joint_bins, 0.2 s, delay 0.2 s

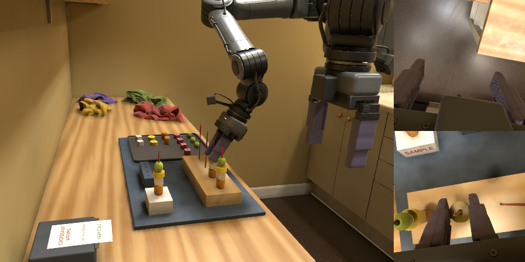R joints 87 13 -121 109 -63 -43 5, 443 -56 118, 50 0 -86, 0 -100 0, 28. L joints -36 122 25 123 -64 14 143, 390 372 293, 0 0 -100, 0 -100 0, 94. Torso joints 711. Base. Camera 746 806 471, -27 -92 -30, -96 27 4

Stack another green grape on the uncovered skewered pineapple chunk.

128 128 128 128 128 128 128 107 128 128 128 128 128 128 128 255 128 128 128 128
